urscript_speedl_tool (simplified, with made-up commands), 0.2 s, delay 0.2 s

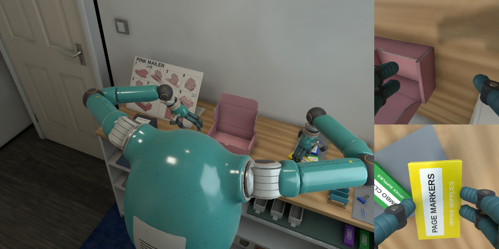R 487 970 895, 0 100 -1, -77 -1 -64, 49, tips 0 -32 145, 12 34 147, -12 34 146. L 6 942 1079, 48 88 4, -79 41 46, 85, tips 0 51 146, 12 -51 146, -12 -51 147. Base. Camera 1890, -1 65 76, 100 1 0

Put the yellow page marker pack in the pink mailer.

right: speedl(in_tool([-0.122, 0.107, -0.012, 0.00, 0.00, 0.71]), a=5)
right: rq_move(186)
right: set_thumb([0.000, 0.000, 0.000])
right: set_index([0.000, 0.000, 0.000])
right: set_middle([0.000, 0.000, 0.000])
left: speedl(in_tool([0.000, 0.000, 0.000, 0.00, 0.00, 0.00]), a=5)
left: rq_move(82)
left: set_thumb([0.000, 0.000, 0.000])
left: set_index([0.000, 0.000, 0.000])
left: set_middle([0.000, 0.000, 0.000])
set_base([0.000, 0.000, 0.00])
